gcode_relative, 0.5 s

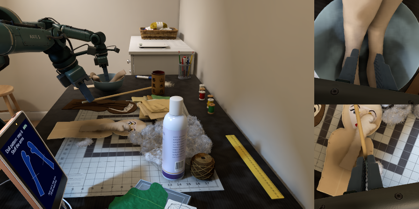R 440 -91 160, 37 22 -90, 54 -84 1, 5. L 432 433 73, 14 1 -99, 13 -99 1, 28. Camera 602 -838 450, 8 92 -39, 100 -8 1

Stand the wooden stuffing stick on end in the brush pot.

T1 G91 G1 X8.2 Y71.8 Z2.4 A-0.1 B0.5 C19.7 S0.0
T2 G91 G1 X13.3 Y-28.2 Z101.0 A-1.2 B2.3 C4.6 S41.9
